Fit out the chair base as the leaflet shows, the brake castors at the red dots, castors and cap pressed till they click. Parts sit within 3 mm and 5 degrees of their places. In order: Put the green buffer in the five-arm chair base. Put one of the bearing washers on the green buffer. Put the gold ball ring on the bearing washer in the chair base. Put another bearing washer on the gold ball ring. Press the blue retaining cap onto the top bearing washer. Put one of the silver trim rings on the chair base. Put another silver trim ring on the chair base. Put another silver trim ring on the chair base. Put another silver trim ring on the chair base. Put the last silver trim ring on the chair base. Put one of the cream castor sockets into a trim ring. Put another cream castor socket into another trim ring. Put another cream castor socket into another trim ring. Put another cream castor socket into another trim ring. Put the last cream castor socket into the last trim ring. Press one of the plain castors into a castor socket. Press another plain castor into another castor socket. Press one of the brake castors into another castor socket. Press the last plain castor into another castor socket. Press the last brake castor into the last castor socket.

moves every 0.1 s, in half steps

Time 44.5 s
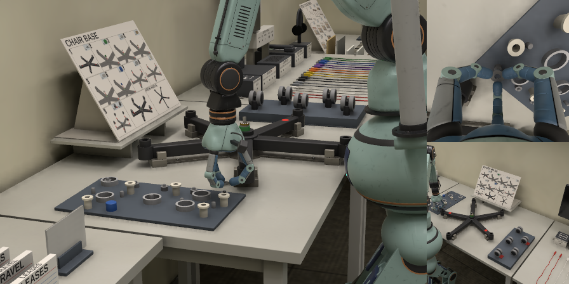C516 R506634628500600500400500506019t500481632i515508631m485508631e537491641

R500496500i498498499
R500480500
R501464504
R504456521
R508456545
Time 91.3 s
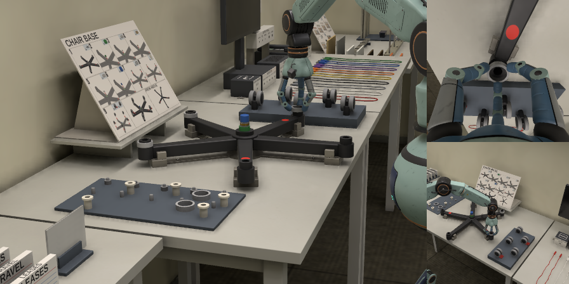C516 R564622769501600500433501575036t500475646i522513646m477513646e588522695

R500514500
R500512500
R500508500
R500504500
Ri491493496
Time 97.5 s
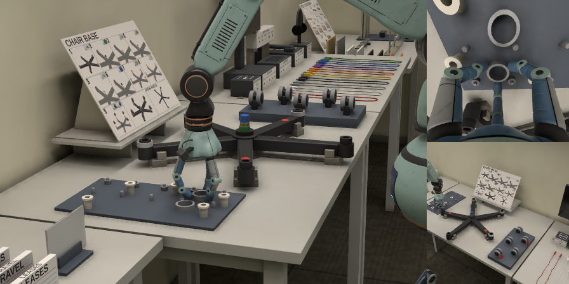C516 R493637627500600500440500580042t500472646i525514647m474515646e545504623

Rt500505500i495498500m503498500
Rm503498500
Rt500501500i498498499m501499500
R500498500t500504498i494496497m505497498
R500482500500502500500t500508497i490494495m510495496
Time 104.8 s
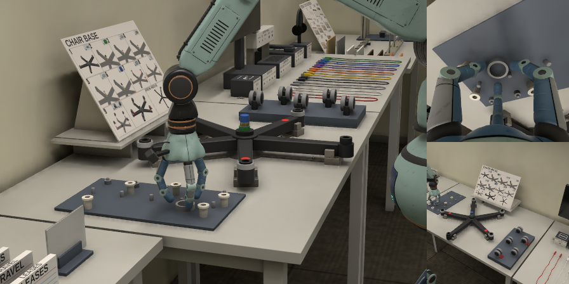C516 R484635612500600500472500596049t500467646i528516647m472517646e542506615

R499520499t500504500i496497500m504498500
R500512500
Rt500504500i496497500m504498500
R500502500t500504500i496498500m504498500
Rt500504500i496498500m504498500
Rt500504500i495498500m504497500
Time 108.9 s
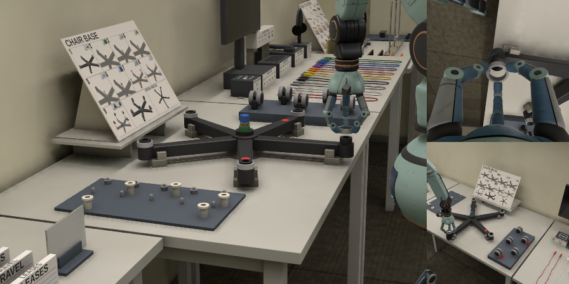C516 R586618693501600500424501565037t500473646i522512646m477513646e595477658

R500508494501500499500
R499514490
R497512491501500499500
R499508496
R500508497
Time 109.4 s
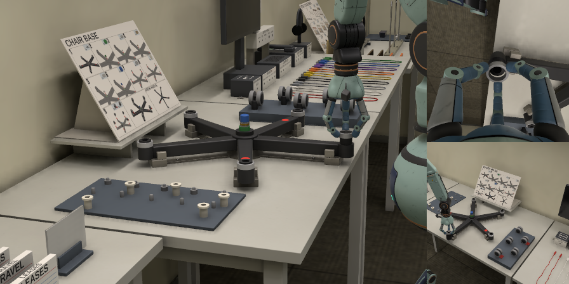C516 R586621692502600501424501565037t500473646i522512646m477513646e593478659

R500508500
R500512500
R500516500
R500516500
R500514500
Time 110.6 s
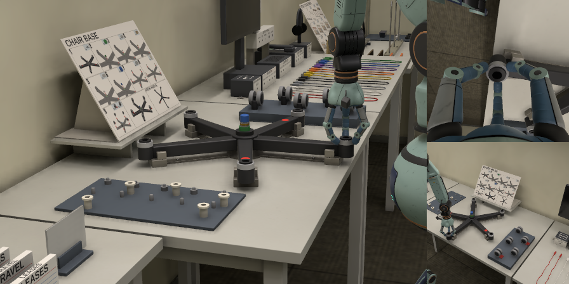C516 R586625692502600501424501565037t500473646i523512647m477513646e591481662

Rt500497500i503502500m497502500
hold
Rt500498500
Ri502501500m498501500
Ri502501500
R500498500t500499500i501501500
R500482500i501501500
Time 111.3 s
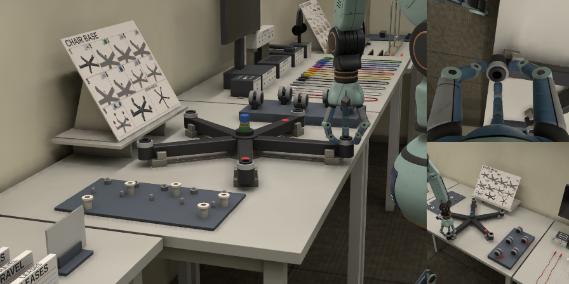C516 R586625692502600501424501565046t500469646i527515647m473516647e591481662

R499466499t500504500i495498500m504497500
R492462489
R478466474
R456478459t500501500i499499500m501499500
R440492442t500504499i495497498m505497498
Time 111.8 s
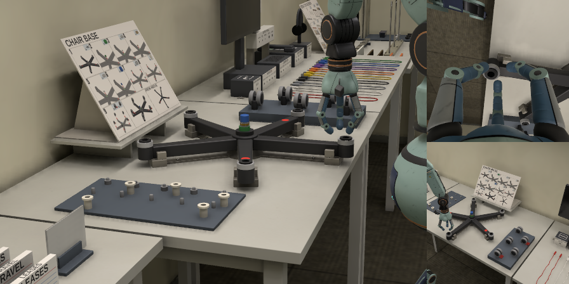C516 R579617685502600501424501565037t500473646i522513647m477513646e592475652

R431502430t500503500i499499500m502499500
R427504426t500502500i496498499m504498499
R426506424t500499501i501501501m499501501
R427508426t500500501
R426510427m499501501
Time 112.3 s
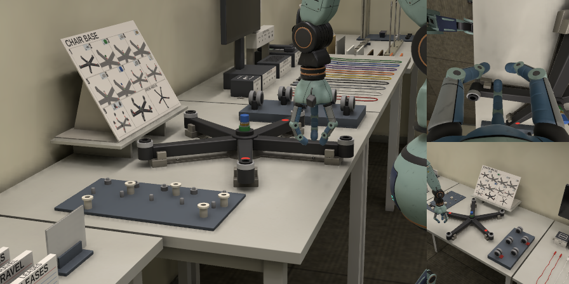C516 R562618667503600501424501565032t500475647i520512646m479512646e583474642

R424510426497502503500
R424510426
R426510424
R427508426
R427508426
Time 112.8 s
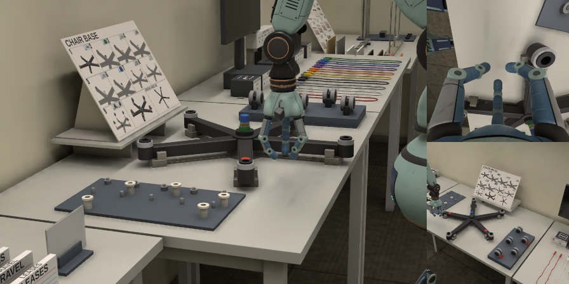C516 R540620645502600501425501566033t500476647i521512647m479512647e573478633

R424510426500500503500
R424510426
R424510426
R424510426
R427510426
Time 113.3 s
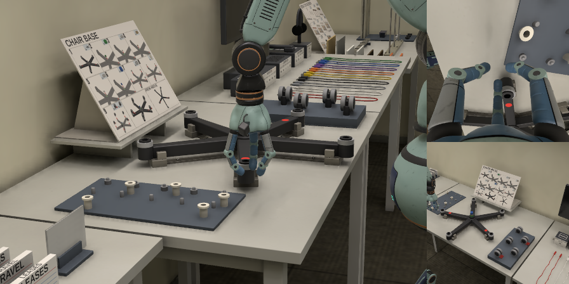C516 R519623625501600501425500566033t500476647i521512647m479512647e562483623

R427508426
R427508426
R426510427497502503500
R431512433
R440512439
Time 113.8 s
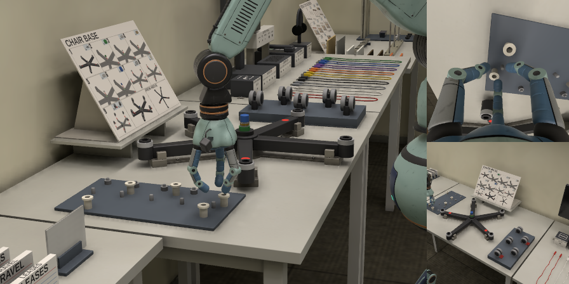C516 R500626605501600500425500566033t500476647i521512647m479512647e553492613

R454514453
R469514469
R486508486
R496502496
hold
hold
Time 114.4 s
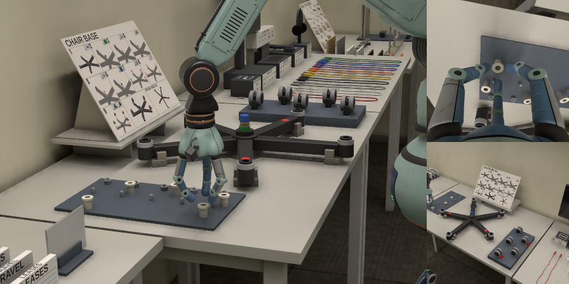C516 R494628600500600500425500566033t500476647i521512647m479512647e549497609

R500512500
R500522500
R500524500
R500518500t500506500i496497500m505497500
R500512500
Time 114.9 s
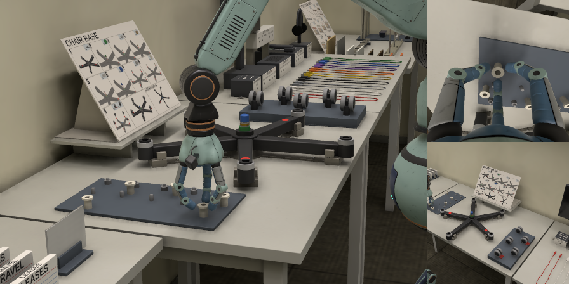C516 R494632600500600500425500566031t500477647i521512647m479512647e547500609

Rt500506500i496497500
R499502501t500506500i495498500m505497500
Rt500506500i495498500m505497500
R500500500t500502499i499499499m502499499
Rt500507496i492495495m509495495
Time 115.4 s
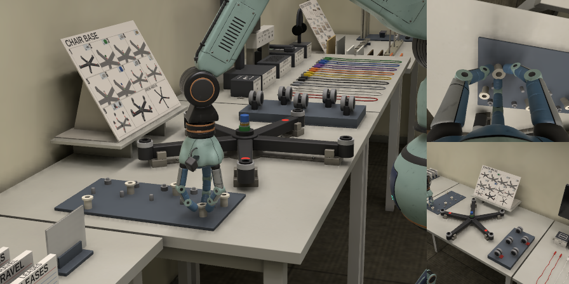C516 R494633600500600500425500566021t500483648i517510648m484510648e546501609

R500498500t500512493i485491491m516491490
R500484500t500516492i480489489m520488488
R503468503501500501500i481489489m519489489
R511460520506500500500
R522458540508500500500m518492490
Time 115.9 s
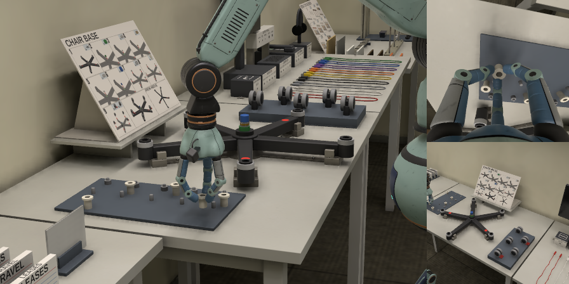C516 R495627601499600502425498566018t500485646i516509646m485508646e549496609

R535462561511502500500
R543466578516502499500
R547472585516502499500
R549476587516502499500
R549476587516502499500
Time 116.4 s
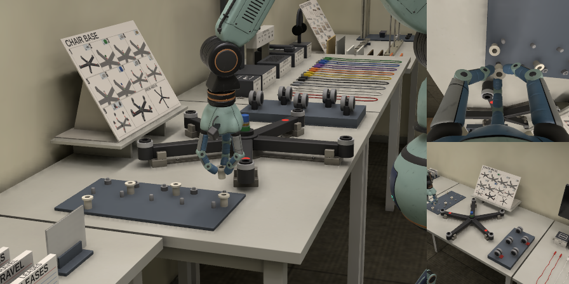C516 R506619622499599513426490567018t500485646i516509646m485508646e558486616

R549478587516502499500
R546482584516502499500
R540486575516502499500
R531494557513502499500t500514493i481488489m519492490
R522500537508502500500
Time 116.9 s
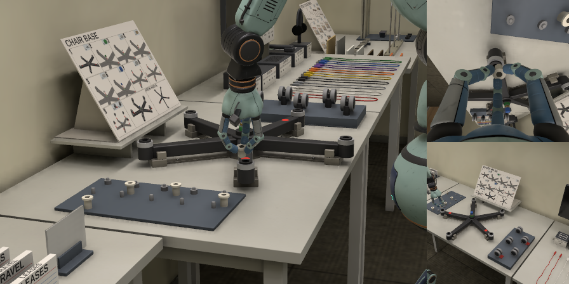C516 R518614642500597525427483566018t500485646i516509646m486508646e565481623

R510502518
hold
hold
R500500500
hold
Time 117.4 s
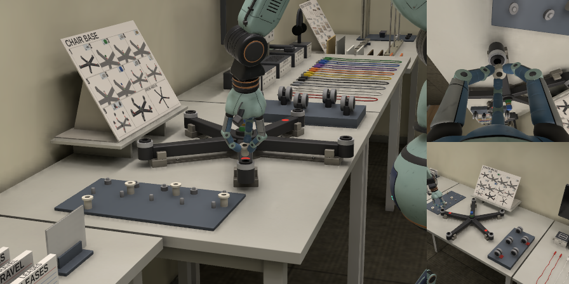C516 R519615645500596527427481566018t500485646i517509646m486509646e566481623

R501508501497500497500
R500518503493502496500
R500518503493502496500
R500512500
R500506497
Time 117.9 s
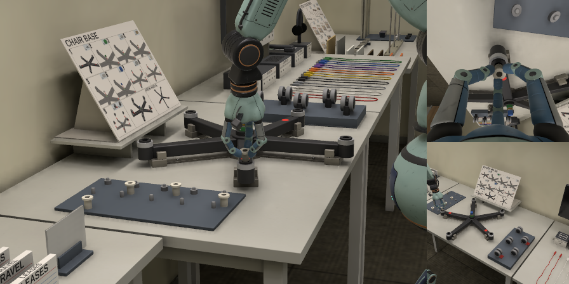C516 R519618645503597523428486567018t500485646i517509646m486509646e563483625

R500504494
R499502493
R499502496m518493490
R500504500491500503500
R503504506482500504500
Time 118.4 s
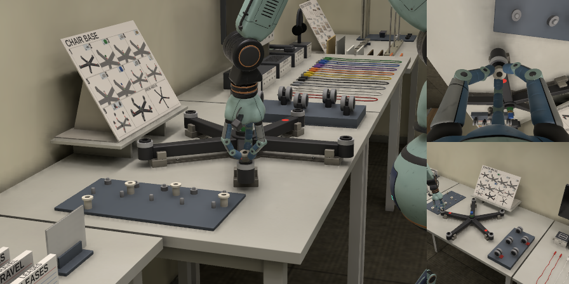C516 R519619644502598519428488568018t500485646i517509646m486509646e563483625

R503506511475500505500
R501508510475498505500
R501510507477498505500t501513493i479490488m518491490
R501510507483500506500
R500506506491500503500
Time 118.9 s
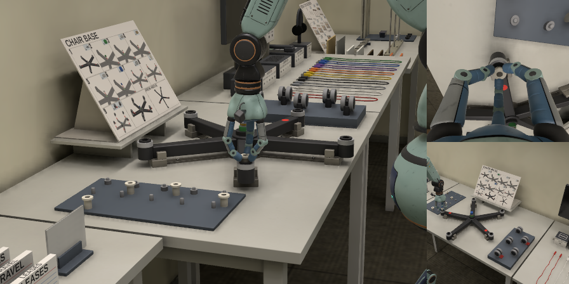C516 R520621646497600501428497569018t500485646i517508646m487510646e564483632

hold
hold
Rt501510495i484493492m513493493
Rt500503499i494497498m505498498
Rt500499500i501500500m499501500
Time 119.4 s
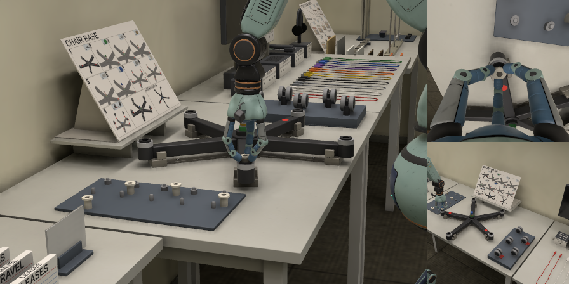C516 R520621646497600500428498569018t500485646i517509647m486509646e564484633

Rt500497500i503501500m498502500
Rt500495500i504502500m496503500
Rt500492500i505503500m494503500
Ri503503500m495502500
Rt500496500i500501500
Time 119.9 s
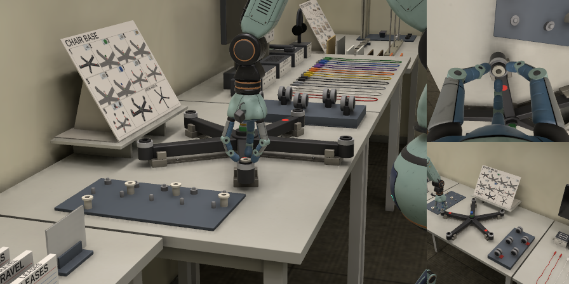C516 R520621646497600500428498569032t500477646i522512647m480513646e564484633

R500498500m499500500
R500482500
R499468496500496500500
R492472480500482500500
R483486460500468500500
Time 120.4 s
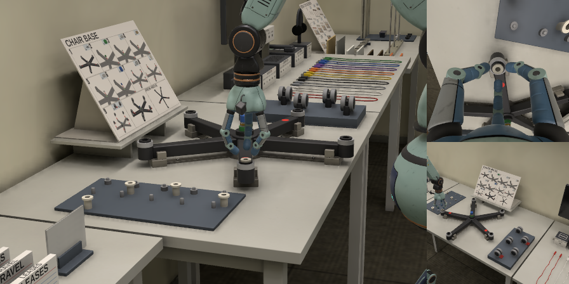C516 R519616644497600500424497565033t500476646i521512647m479513646e567481631

R472504440501456499500
R467518426500446497500
R465528422500440497500
R464532423501442499500
R468534428501446499500
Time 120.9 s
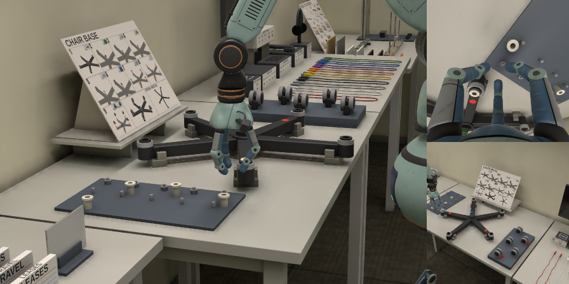C516 R510622624499600501401499516033t500476646i521512647m479513646e560486622

R472534435499448499500
R479528453499460499500
R486522472500474500500
R494512486499488501500
R499504496499496501500
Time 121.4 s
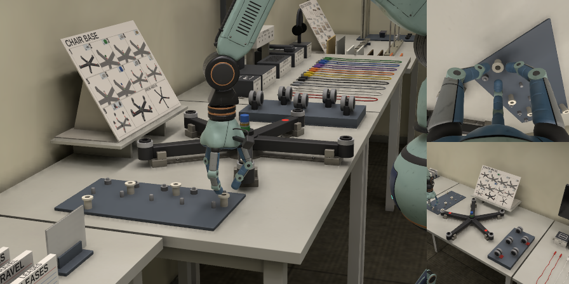C516 R506628614500600500401500489033t500476646i521512647m479513646e553492617

hold
hold
R500510500
R501522499
R501524499
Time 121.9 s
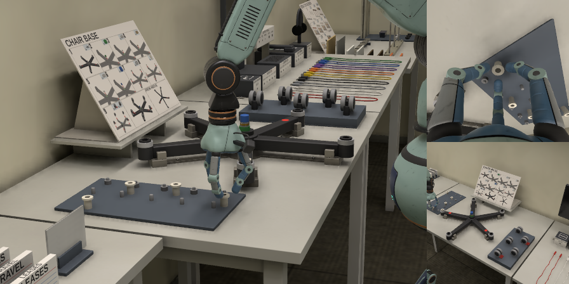C516 R506631614500600500401500489033t500476646i521512647m479513646e552493617

R500518500t500505500i495497500m503497500
R500512500
Ri495497500m503497500
Rt500505500i495497499m504498500
R500500500t500505500i495497499m504498500
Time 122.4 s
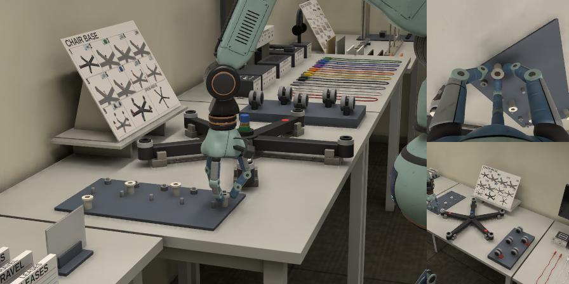C516 R506633614500600500401500489022t500481647i516509647m483510647e550495617

Rt500502500i497499500m504498500
Rt500504498i493496497m506496497
R500498500t500510495i486491492m513492493
R500482500t500515492i480488487m519489488
R501464501500504500500i482489488m517490489
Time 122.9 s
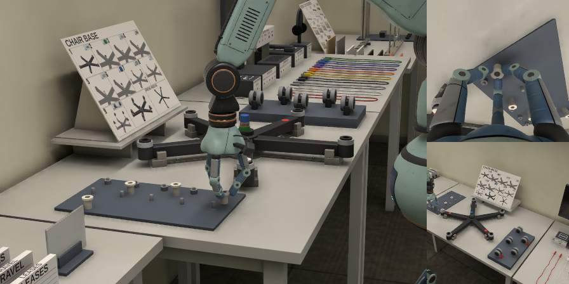C516 R506630614499600500401499490018t500482646i513508646m485509646e551494617

R508452509501512499500i483489489
R518454519501520496500m516490491
R538464536503528494500i484489490
R555476553504532496500
R566482564504534496500
